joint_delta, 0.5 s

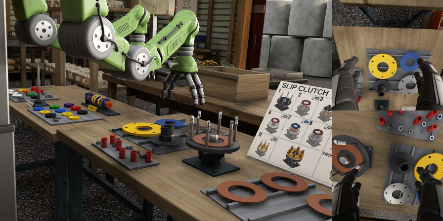R joints -17 4 51 63 104 165 22, 521 -70 1013, 0 -1 -100, -16 99 -1, 126, tips 18 -74 147, 18 74 147, -18 74 147, -18 -74 147. L joints 9 11 52 56 105 164 -84, 561 271 1037, 0 0 -100, 100 -1 0, 126, tips 18 74 147, 18 -74 147, -18 -74 147, -18 74 147. Torso joints 800. Base. Camera -319 -1005 1250, 62 75 -22, 78 -63 6

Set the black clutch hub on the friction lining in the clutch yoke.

R420659144627677301847499t500500500i500499500m500499500r500501500 L500459610389620367620500 T503
